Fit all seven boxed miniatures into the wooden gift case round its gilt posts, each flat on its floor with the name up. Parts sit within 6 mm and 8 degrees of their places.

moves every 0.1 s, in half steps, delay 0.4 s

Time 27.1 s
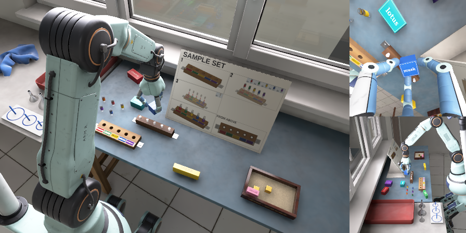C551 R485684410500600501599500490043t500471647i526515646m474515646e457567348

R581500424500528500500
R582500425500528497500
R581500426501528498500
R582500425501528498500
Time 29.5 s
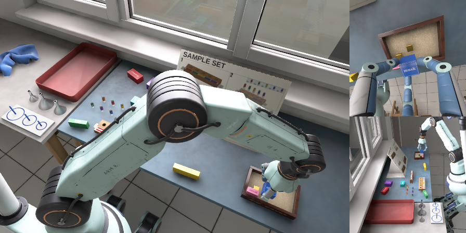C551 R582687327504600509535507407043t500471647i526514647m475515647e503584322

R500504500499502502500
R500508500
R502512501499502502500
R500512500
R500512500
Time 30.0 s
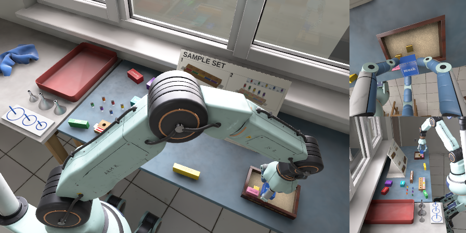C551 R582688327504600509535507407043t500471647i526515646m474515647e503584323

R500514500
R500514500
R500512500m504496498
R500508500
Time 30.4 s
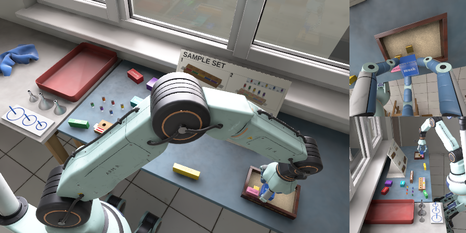C551 R582690327503600508534506406043t500471647i526515646m474515647e504585323

R500504500
R498502499
R498502496
R500506497
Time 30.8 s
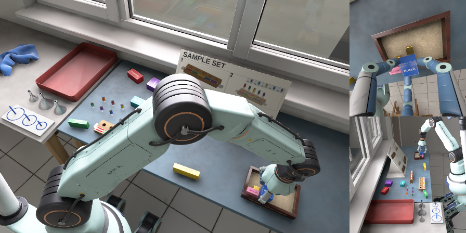C551 R582693327503600508534506406043t500471647i526515646m474515646e505586323

R500510500
R500508500
hold
hold
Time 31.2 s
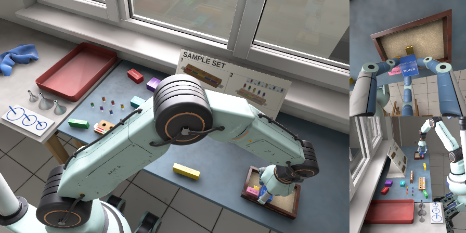C551 R582694327503600508534506406043t500471647i526515646m474515646e505586323

R499506502497500500500
R500510503493498502500
R500512503492498504500
R500512503492500504500
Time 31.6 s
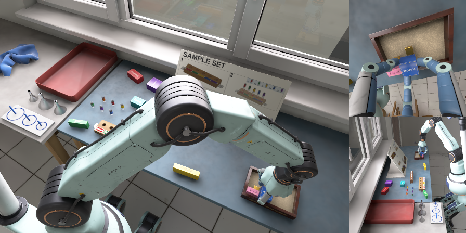C551 R582695327503600508534506406043t500471647i526514646m474515646e506587323

R500510503493500502500
R499506502496500502500t500504499i497498499m503498499
R499504502t500501500i499499500m501499500
Rt500499500i501500500m499500500
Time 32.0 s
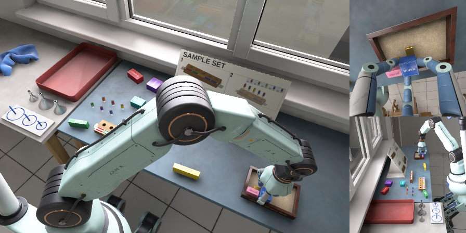C551 R582697327501600503534503406043t500471647i526514646m474515646e507589325

R500500500t500497500i503501500m497501500
Rt500496500i503502500m497502500
hold
Rt500498500
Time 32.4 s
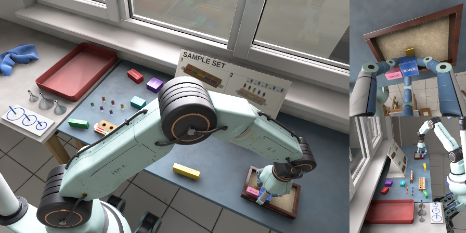C551 R582698328500600501534501406044t500470647i526515647m474515646e507590325

hold
R500498500
R500482500m499500500
R496466502500498500500t500501500i499500500m501500500
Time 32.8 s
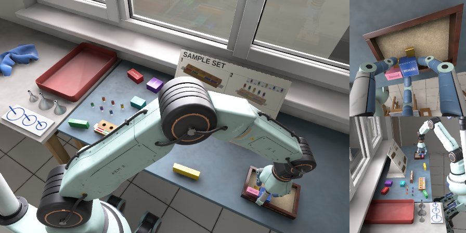C551 R582698328500600501534501406052t500466647i530517647m471517646e507590325

R483460509500492500500t500505499i495497499m505497499
R465464516499484502500t500503500i498499500m502499500
R438474527500474500500t500504499i496498499m504498499
R415482537500464500500t500499500i501501500m499500500
R405490542500460500500
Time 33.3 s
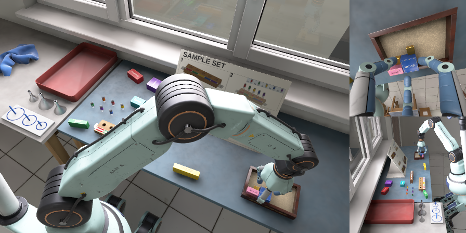C551 R580692328500600501537501407049t500467647i528516646m472516646e504586325

R404498544499458502500m498501501
R404500544500458503500
R402500543502458501500
R402500543502458501500
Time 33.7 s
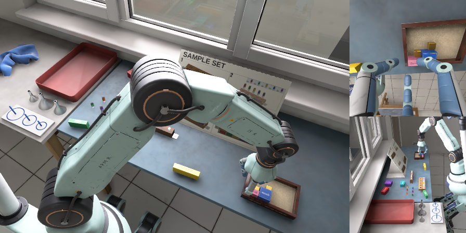C551 R563688335501600500558500419046t500469646i527516646m473515646e492576329

R402500543499458502500
R404500544499458502500
R402500543500458503500
R404500541502458501500
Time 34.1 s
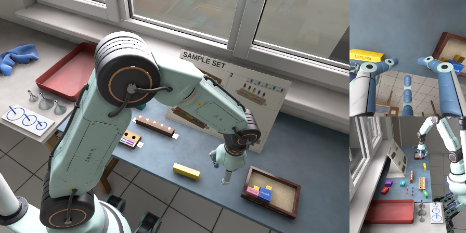C551 R545688343501600500578500438048t500468646i528516646m472516647e481570331

R405500542502458501500
R404500544500458503500
R405500542500460503500
R401500544500458503500
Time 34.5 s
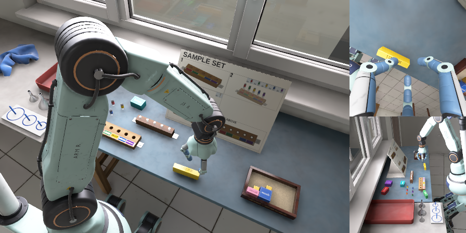C551 R521688354501600500595499469048t500468646i528516646m472516647e464563332

R404498544502458501500
R406498545502458501500
R404500544500458503500
R404500544500458503500
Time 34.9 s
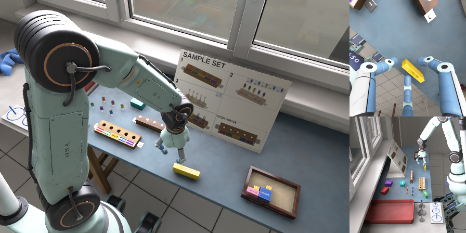C551 R499688363501600500600499501048t500468646i528516646m472516647e453560329

R404500544500458503500
R403500546500458503500
R404500547500460503500
R404500547500460503500
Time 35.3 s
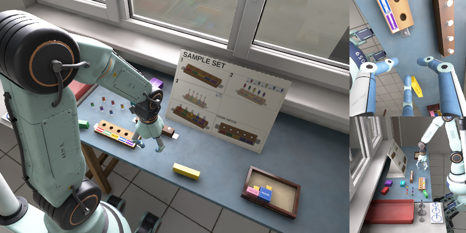C551 R478688372501600500595499532048t500468646i528516646m472516647e447558326

R406500545500458503500
R403500546500458503500
R403500546500458503500
R404500547500458503500
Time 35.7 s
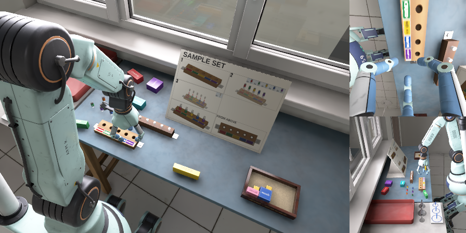C551 R457688381501600499580500560048t500468646i528516646m472516647e446558327

R404500547502460504500
R402502547500458503500
R402502547500458503500
R407504546502460501500
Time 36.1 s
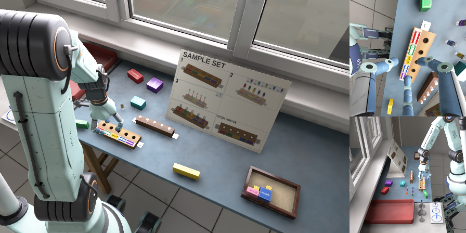C551 R438688389501600499560500580048t500468646i528516646m472516647e445559332

R417508541502464501500
R438514530500474503500
R461516520500484503500
R483510509
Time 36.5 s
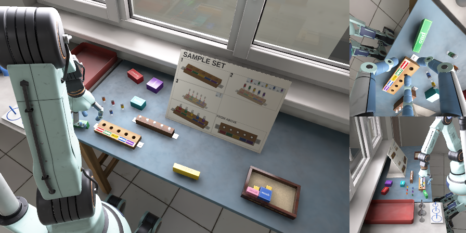C551 R414688399501600500529500596048t500468646i528516646m472516647e438563344

hold
hold
R500502500500498500500
hold
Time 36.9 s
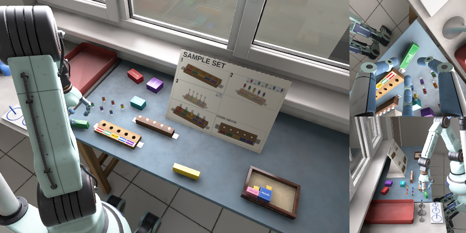C551 R405691404500600500516500599048t500468646i528516646m472516647e434566349

R499502502500500500500
R498510503
R496520505
R496526505500498500500
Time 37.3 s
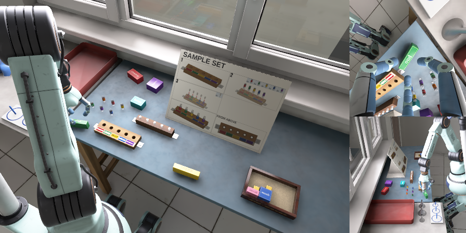C551 R405691403500600500515500599048t500468646i528516646m472516647e434566350

R496526502
R497526500
R499522502
R500512500
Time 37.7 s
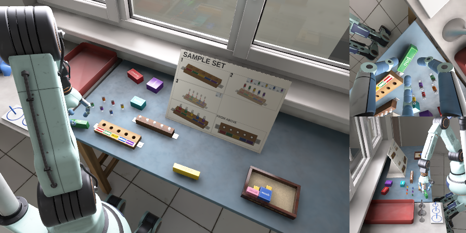C551 R404695404500600500515500599048t500468646i528516646m472516647e432568353

R500504500
hold
Rt500504500i497498500m505498500
hold
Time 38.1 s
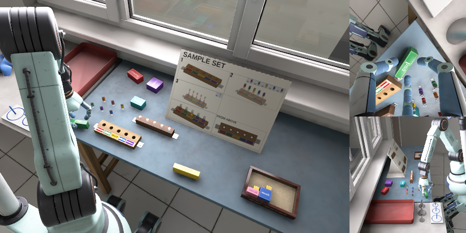C551 R404699405500600500514500599048t500468646i528516646m472516647e431570356

Rt500504500i497498500m505497500
Rt500504500i497498500m504497500
Rt500504500i497498500m504497500
Rt500504500i497498500m505497500
Rt500504501i497498501m505497500
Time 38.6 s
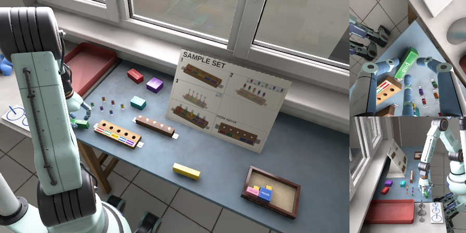C551 R404699405500600500514500599041t500472646i525515646m476514647e431570356

Rt500504501i497498501m505497500
Rt500505500i496498500m505497500
Rt500500499i495497499m500500499
Ri495497500
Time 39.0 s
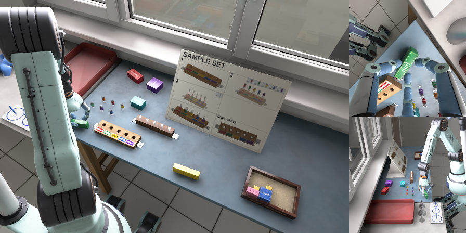C551 R404699405500600500514500599031t500476646i522512646m481511647e431570356

Ri495497500m499500499
Ri495497500
Ri497498499
Rt500503499i497498498m502498499
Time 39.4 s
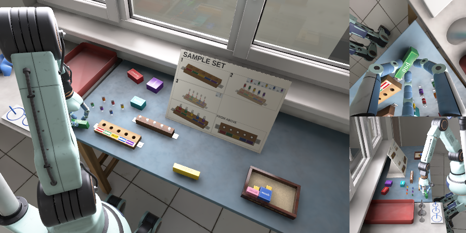C551 R404699404500600500514500599026t500478647i519511647m484510647e431570356

Rt500504499i498498498
hold
Rt500503499i500498499
hold
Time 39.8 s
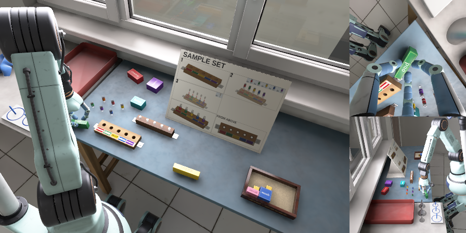C551 R404699405500600500514500599024t500477647i515509647m483510646e431570356

hold
R501480498
R507458498
R522446492500496500500
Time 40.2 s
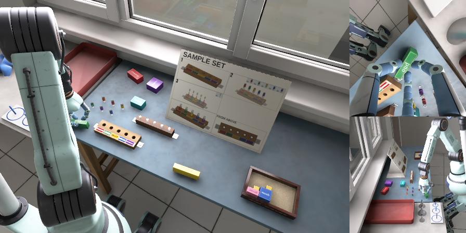C551 R404699405500600500514500599023t500477647i514509646m484510646e431570356

R541446484500490500500
R565460475497486500500
R587476467497482500500
R598490463498478499500
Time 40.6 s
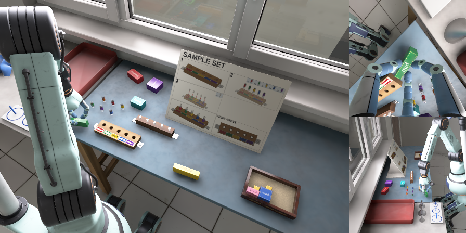C551 R404695404500600500514500599023t500477647i514509646m484510646e433568353

R601498460498478499500
R603500459498478499500
R602500461498478499500
R602500461497478498500
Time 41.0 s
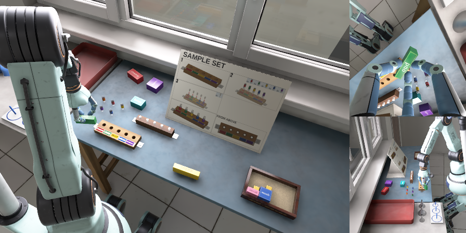C551 R420686399499600500502500600023t500477647i514509646m484510646e442561339

R602500461497478498500
R602500461498478499500
R601502460498478499500
R601502460497478498500
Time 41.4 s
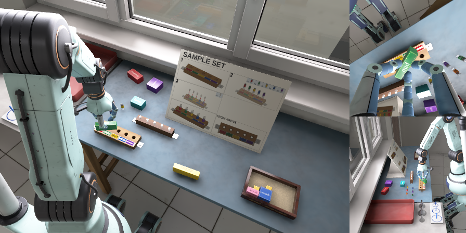C551 R440686391499600499487501599023t500477647i514509646m484510646e445559332

R602500461497478498500
R604500462498478499500
R603500459500478497500
R602500461498478496500
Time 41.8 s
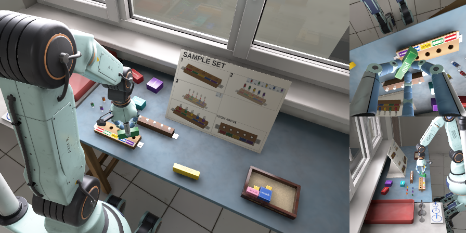C551 R465686382499600498469502595023t500477647i514509646m484510646e447558328

R605502461497478498500
R605502461497478498500
R605502461497476498500
R605500461498476499500
